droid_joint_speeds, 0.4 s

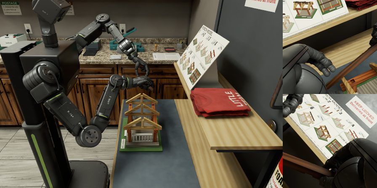R joints 33 17 -51 123 -15 -68 40, 532 17 315, 67 13 -73, 67 29 68, 7, tips 13 30 104, 18 49 107, 3 50 105, -9 34 56, -18 33 50. L joints 131 56 -135 128 65 -37 94, 488 142 333, 1 -42 -91, -100 -1 -1, 33, tips 12 -16 105, 19 -62 106, 6 -62 105, -8 -34 56, -18 -33 50. Torso joints 748. Base. Camera 481 -918 812, 0 87 -50, 100 0 0

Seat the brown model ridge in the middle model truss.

[0.03, 0.10, 0.20, 0.12, 0.61, -0.40, 0.25, 1.00, 0.000, 0.000, 0.000, 0.000, 0.000, 0.000, 0.000, 0.000, 0.000, 0.000, 0.000, 0.000, 0.000, 0.000, 0.000, 0.00, 0.00, 0.00, 0.00, 0.01, 0.00, 0.00, 0.59, 0.000, 0.000, 0.000, 0.000, 0.000, 0.000, 0.000, 0.000, 0.000, 0.000, 0.000, 0.000, 0.000, 0.000, 0.000, -0.001, 0.000, 0.000, 0.000]
